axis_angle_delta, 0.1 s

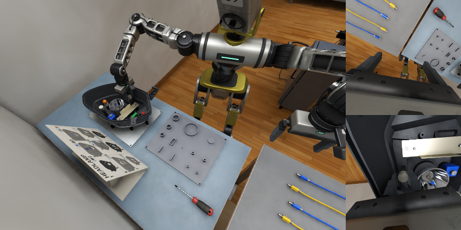R 242 -529 99, -1 0 -100, 98 -17 -1, 30. L 459 240 366, 0 0 -100, 0 -100 0, 110. Base. Camera 763 -15 836, -52 -23 -82, -32 94 -7

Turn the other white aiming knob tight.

right position: 0.0 0.0 0.0; rotation: 0.00 0.00 -1.00 12.0; gripper: 1.7
left position: 0.0 0.0 0.0
base: 0.0 0.0 0.0
